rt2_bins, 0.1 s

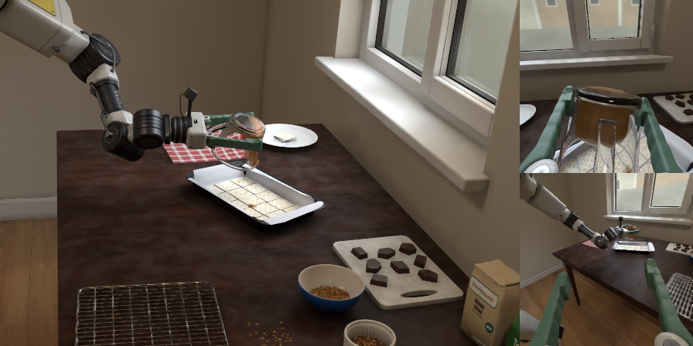R 422 -83 292, 7 98 -17, 99 -5 11, 124. L 678 621 185, 74 67 -3, 65 -73 -21, 105. Camera 1495 -806 794, -44 80 -40, 86 51 6

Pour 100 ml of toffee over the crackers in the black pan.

0 128 128 128 128 128 128 0 128 128 129 106 107 129 58
